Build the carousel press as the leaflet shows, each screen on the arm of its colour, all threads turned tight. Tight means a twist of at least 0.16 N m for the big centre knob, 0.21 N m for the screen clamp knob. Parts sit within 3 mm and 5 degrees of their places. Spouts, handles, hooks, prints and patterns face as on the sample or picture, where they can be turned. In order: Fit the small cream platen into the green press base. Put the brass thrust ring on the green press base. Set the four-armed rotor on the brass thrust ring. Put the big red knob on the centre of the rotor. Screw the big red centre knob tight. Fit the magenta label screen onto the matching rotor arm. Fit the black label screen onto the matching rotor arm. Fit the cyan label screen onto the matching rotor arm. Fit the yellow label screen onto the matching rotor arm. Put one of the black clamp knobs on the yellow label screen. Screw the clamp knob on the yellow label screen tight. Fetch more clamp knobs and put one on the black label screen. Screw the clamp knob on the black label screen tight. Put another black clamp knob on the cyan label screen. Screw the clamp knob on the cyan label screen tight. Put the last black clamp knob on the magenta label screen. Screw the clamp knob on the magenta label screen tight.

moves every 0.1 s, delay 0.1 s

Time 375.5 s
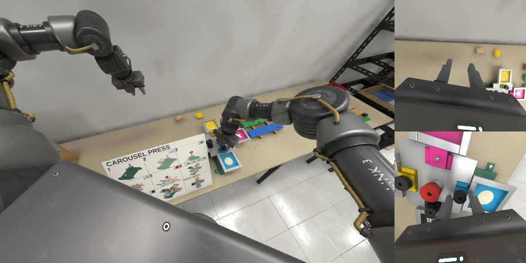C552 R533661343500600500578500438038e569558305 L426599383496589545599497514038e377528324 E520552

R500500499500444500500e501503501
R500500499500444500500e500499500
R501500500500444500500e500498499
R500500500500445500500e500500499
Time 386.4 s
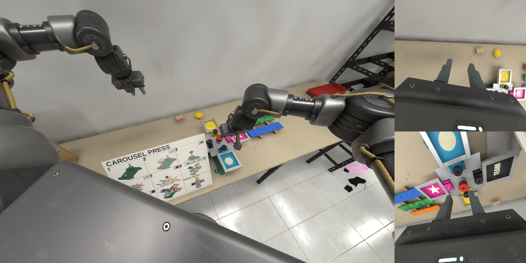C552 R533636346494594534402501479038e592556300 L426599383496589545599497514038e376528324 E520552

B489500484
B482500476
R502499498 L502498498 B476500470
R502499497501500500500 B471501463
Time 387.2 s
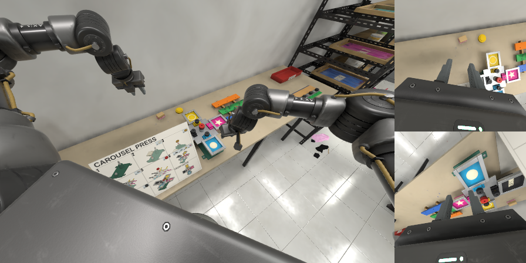C552 R533636346494594535402501479038e590556304 L426599383496589545599497514038e375528324 E520552

L501499498 B451502430
R501499499 L502499499 B449502426
R501499499 B447503422
B446503418
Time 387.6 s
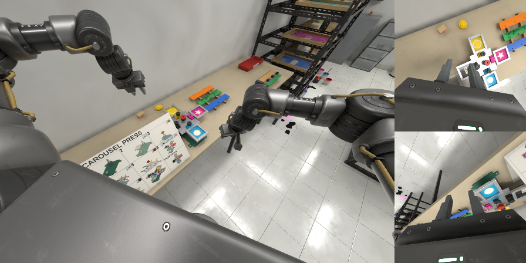C552 R533636346494594535402501479038e592556300 L427599383496589545599497514038e377527325 E520552

B446503417
B447503419
B447503418
B449503421
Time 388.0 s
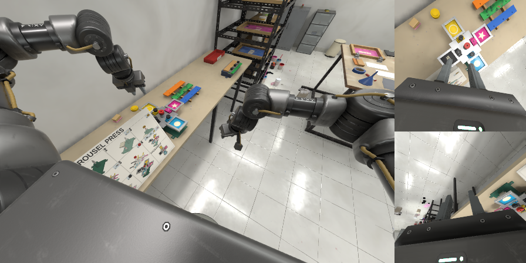C552 R534636346494594535402501479038e592556300 L427599383496589545599497514038e377527325 E520552

B453503426
B455503429
B459502437
R499500501 B463502445
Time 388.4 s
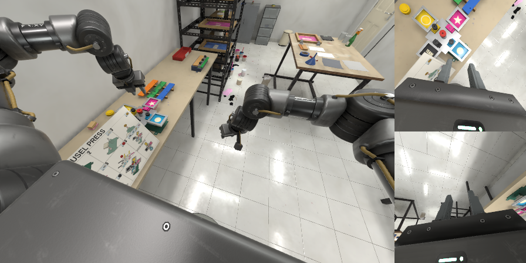C552 R534636346494593535402501479038e592556301 L427598383496589545599497514038e377528326 E520552

L498501501 B467502450
B474501458
R499501501 L499501501 B479501468
R499501502 B484501475
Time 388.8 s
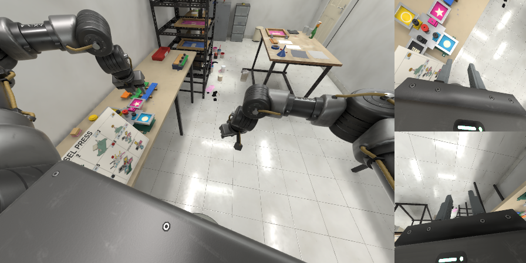C551 R534636347494593535402501479038e591556303 L427598383496589545599497514038e376528325 E520552

B491501485
R499500502 L498501501 B496501494
B494501503
B486500513
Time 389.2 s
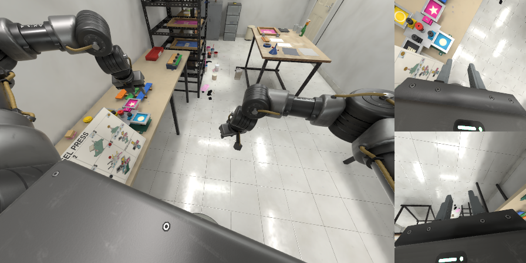C552 R533636346494594535402501479038e591556300 L426599383496589545599497514038e376528324 E520552

B476500527
R497497495 L497497494 B466499540
L495496492 B457498551
B448497561
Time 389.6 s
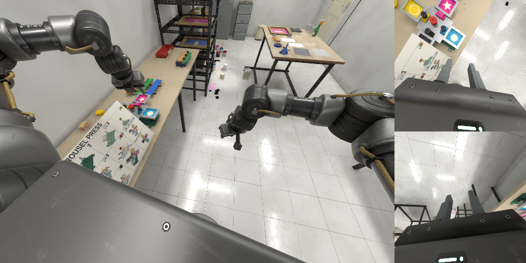C552 R533636346493594535402501479038e591556300 L426599383496589545599497514038e376528323 E520552

R498499498 B443496567
B437496572
R501500500 L501499499 B432495577
B431494578
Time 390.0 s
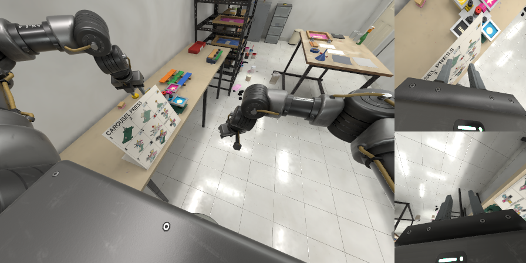C552 R533637346494594534402501479038e591556299 L426599382496589545599497514038e376528323 E520552

B430494580
L500499498500499500500 B429494577
B431494573
R502500499500499501500 B435495569
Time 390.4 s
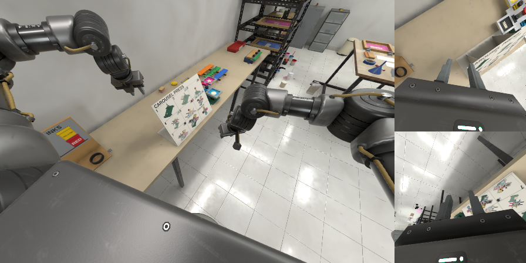C552 R533636347494594535402502479038e592556301 L426599383496589545599497515038e377528325 E520552

B438495564
R503500500 B445496558
B452497550
R502501501 L502500501 B461497540
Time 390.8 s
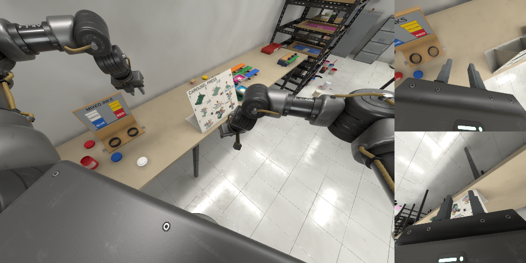C551 R533636347493593535402501478038e594556301 L426599383496589545599497515038e380528329 E520552

L504501503 B470498531
R504502502 B479498520
R504501502500501500500 B490499508
R504501502 L505501503 B500499505
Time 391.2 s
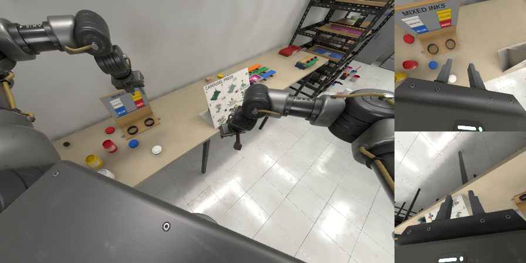C551 R533636347493593535402501478038e593556301 L426599383496589545599497515038e378528326 E520552

L504501503 B511499512
L502501504500501500500 B522499525
R499502503 L498502503 B532500539
B542501551
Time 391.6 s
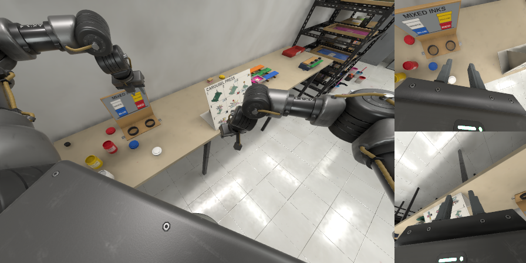C551 R533636347493593535402501479038e591556301 L426598383496589545599497514038e376528325 E520552

L496502502 B550502559
R498501502 B558503565
B563504570
B567505573
